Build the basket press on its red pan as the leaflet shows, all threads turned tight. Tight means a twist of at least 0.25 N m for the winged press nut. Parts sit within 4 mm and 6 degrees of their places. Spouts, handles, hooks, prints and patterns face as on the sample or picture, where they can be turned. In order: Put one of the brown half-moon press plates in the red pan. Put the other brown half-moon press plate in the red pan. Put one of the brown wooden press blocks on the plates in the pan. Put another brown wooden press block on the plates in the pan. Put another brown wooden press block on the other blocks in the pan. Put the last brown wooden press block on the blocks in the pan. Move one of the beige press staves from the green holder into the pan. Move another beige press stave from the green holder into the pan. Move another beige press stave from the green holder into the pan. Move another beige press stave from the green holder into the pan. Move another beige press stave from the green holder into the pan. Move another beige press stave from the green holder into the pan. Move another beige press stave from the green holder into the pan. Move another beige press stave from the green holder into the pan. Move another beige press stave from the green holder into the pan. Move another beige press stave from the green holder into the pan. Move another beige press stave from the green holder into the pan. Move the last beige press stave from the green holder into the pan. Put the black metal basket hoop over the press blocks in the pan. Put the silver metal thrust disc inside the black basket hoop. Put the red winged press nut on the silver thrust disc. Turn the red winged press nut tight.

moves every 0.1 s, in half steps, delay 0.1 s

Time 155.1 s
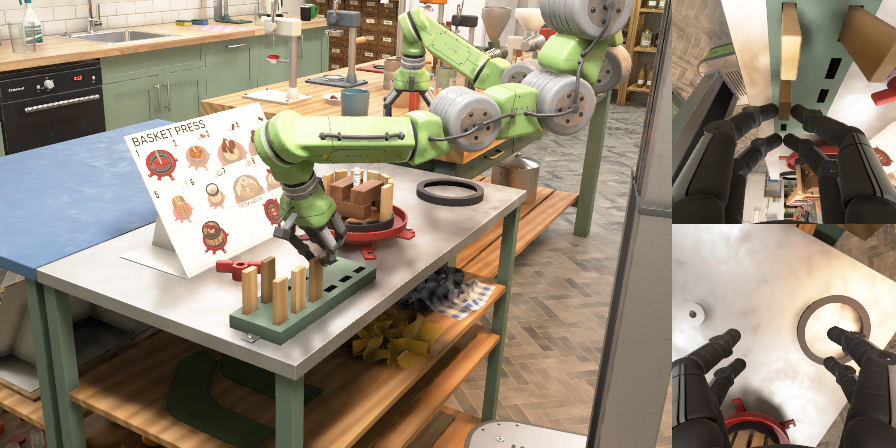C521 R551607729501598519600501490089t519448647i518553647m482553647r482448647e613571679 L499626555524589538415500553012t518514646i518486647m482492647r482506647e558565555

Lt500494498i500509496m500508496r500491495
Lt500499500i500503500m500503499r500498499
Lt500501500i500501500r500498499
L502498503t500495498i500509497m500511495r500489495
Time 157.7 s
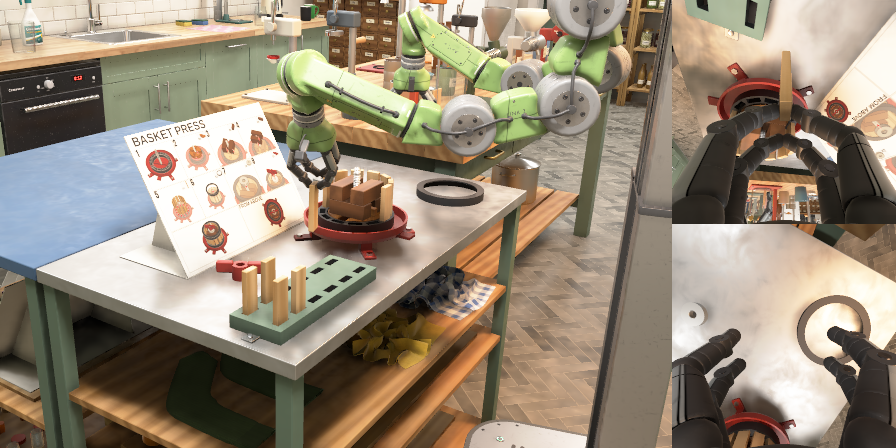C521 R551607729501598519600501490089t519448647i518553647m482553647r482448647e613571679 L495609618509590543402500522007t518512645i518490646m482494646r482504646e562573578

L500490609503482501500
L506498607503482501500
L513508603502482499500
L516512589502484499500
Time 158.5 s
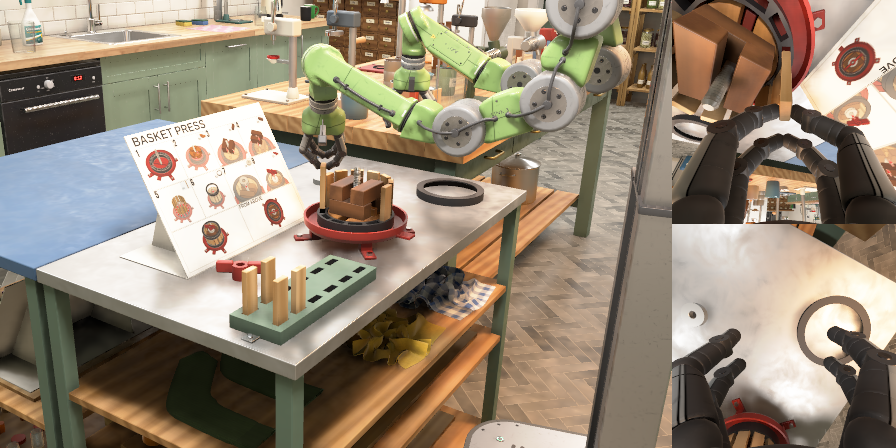C521 R552607730501598519600501490089t519448647i518553647m482553647r482448647e613571679 L498611651502589545400500503007t518512645i518490646m482494646r482504646e564578591

hold
hold
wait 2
L501500497
L500500496
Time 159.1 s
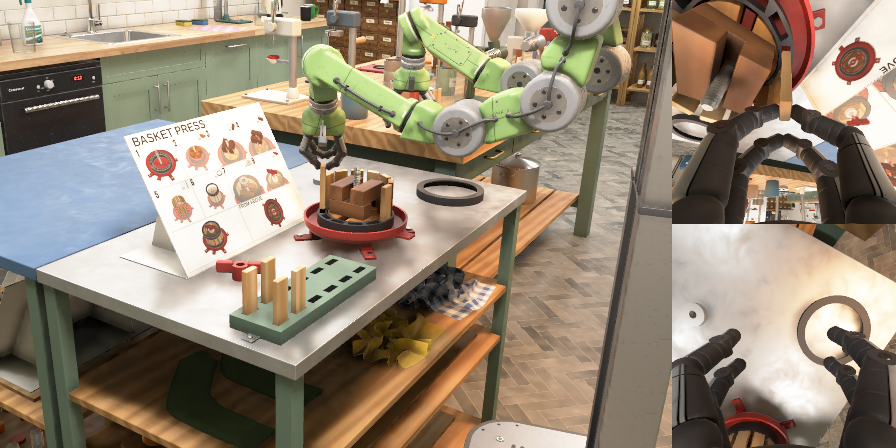C521 R551607730501598519600501490089t519448647i518553647m482553647r482448647e613571679 L498612651502589546400500503007t518512645i518490646m482494646r482504646e564578591

hold
hold
L503498498
hold
L503502498
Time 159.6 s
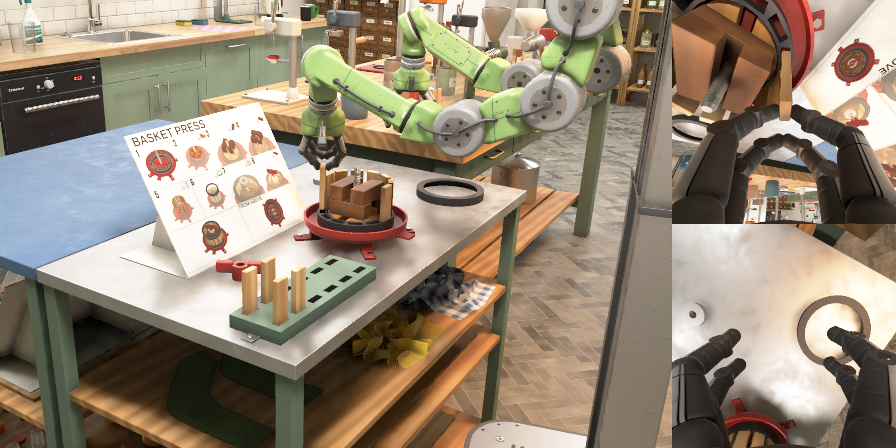C521 R551607730501598519600501490089t519448647i518553647m482553647r482448647e613571679 L498612651502589546400500503007t518512645i518490646m482494646r482504646e564578591

L503508498497502499500
L503510498
L502508499
L502516499
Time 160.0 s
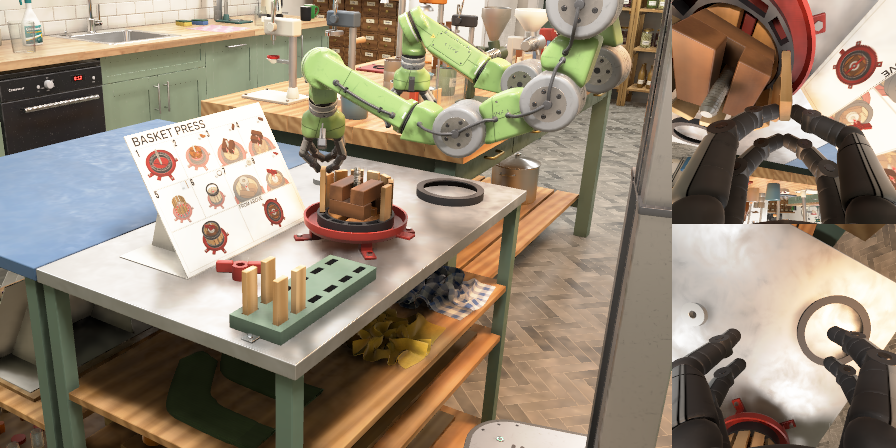C521 R551607730501598519600501490089t519448647i518553647m482553647r482448647e613571679 L498614651502590544400501504007t518512645i518490646m482494646r482504646e564578591

L502522499
L503524498
L503520498
L502510499
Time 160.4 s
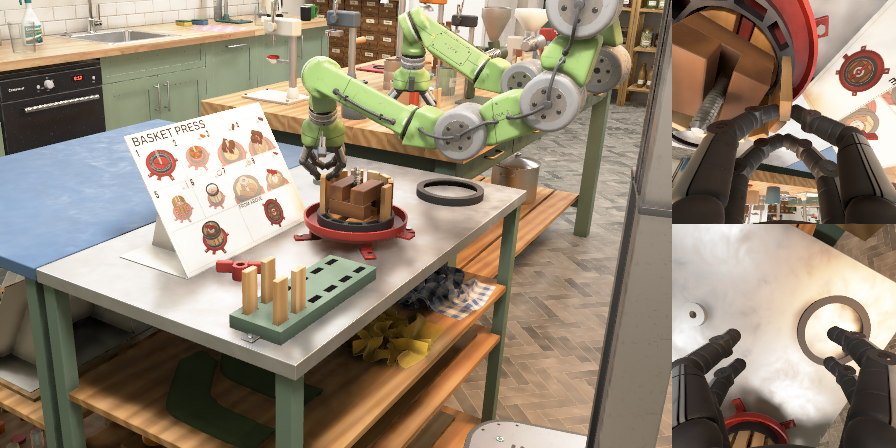C521 R551607730501598519600501490089t519448647i518553647m482553647r482448647e613571679 L498619651503590544400501504007t518512645i518490646m482494646r482504646e565580591

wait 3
L501500497t500492497i500511495m500513494r500487494
Lt500499500i500501500m500501500r500499500
L501500497t500501500i500499500m500499500r500501500
L502498499t500502500i500499500m500499500r500501500
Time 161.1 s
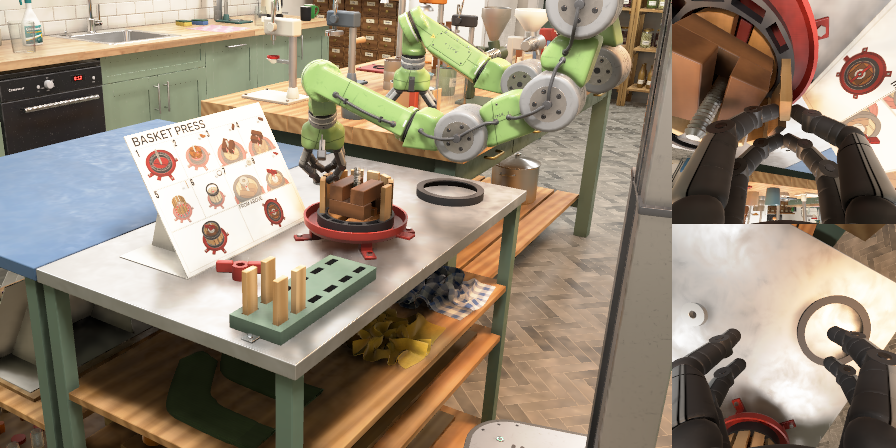C521 R552607730501598519600501490089t519448647i518553647m482553647r482448647e613571679 L498619651502590544400501504009t518513646i518488646m482493647r482506647e565580591

L501482497t500502499i500499499m500498499r500501499
L500466493t500502499i500498499m500498499r500502499
L497460476501504502500t500505500i500495500m500491499r500509499
L493468455500506500500t500504501m500491500r500511500
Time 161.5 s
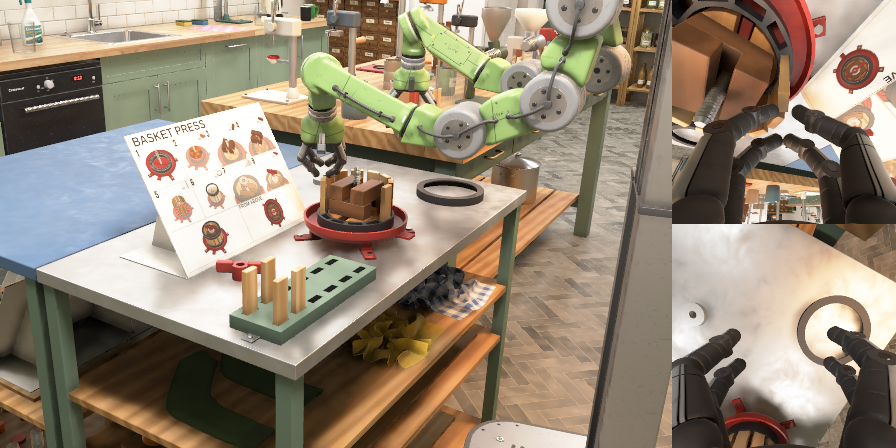C521 R551607730501598519600501490089t519448647i518553647m482553647r482448647e613571679 L497615650502590545400500504013t518515645i518487645m482491646r482508646e564579591

L487476428500510500500t500502501i500497501m500492501
L481486406500514500500i500498501
L479494395502516499500
L479498395500516500500
